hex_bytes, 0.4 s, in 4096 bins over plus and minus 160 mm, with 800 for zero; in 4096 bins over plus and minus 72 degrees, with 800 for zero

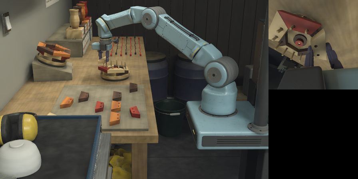R -153 506 1880, 2 100 1, -92 1 38, 30. Camera 603, 0 34 94, 100 0 0

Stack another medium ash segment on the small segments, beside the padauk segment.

80180387E800800800FD3
